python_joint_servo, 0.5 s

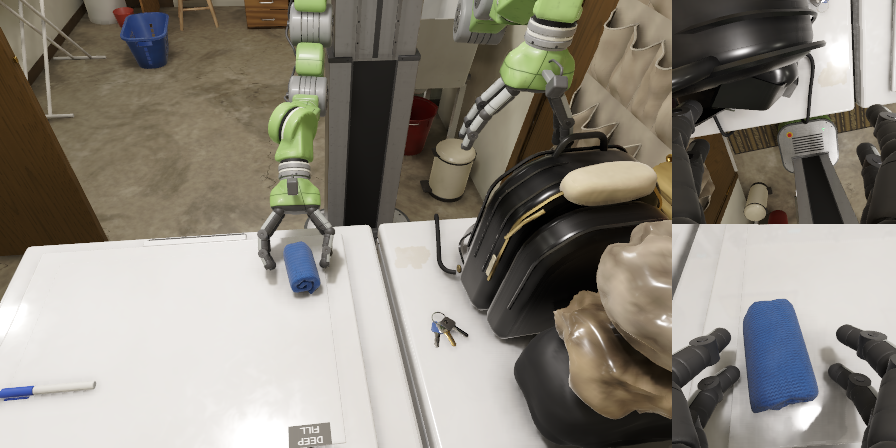R joints 9 -4 32 88 165 75 -118, 664 -271 37, 79 -4 -61, -5 -100 0, 84, tips 18 -50 146, 18 50 146, -18 47 147, -18 -48 147. L joints -12 49 65 8 109 160 -161, 635 79 260, 7 -1 -100, -21 -98 0, 126, tips 18 74 147, 18 -74 147, -18 -74 147, -18 74 147. Torso joints 734. Camera 1181 -275 655, -70 10 -71, 11 99 2
right.servo_j([0.166, -0.075, 0.561, 1.532, 2.880, 1.310, -2.056])
right.gripper.move(0.084)
right.move_thumb(0.018, -0.050, 0.146)
right.move_index(0.018, 0.050, 0.146)
right.move_middle(-0.018, 0.047, 0.147)
right.move_ring(-0.018, -0.048, 0.147)
left.servo_j([-0.210, 0.860, 1.128, 0.133, 1.901, 2.801, -2.810])
left.gripper.move(0.126)
left.move_thumb(0.018, 0.074, 0.147)
left.move_index(0.018, -0.074, 0.147)
left.move_middle(-0.018, -0.074, 0.147)
left.move_ring(-0.018, 0.074, 0.147)
torso.move(0.734)

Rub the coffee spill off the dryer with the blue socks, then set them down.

right.servo_j([0.169, -0.110, 0.588, 1.575, 2.867, 1.353, -2.071])
right.gripper.move(0.106)
right.move_thumb(0.018, -0.062, 0.146)
right.move_index(0.018, 0.063, 0.146)
right.move_middle(-0.018, 0.063, 0.147)
right.move_ring(-0.018, -0.063, 0.147)
left.servo_j([-0.210, 0.858, 1.131, 0.132, 1.901, 2.801, -2.810])
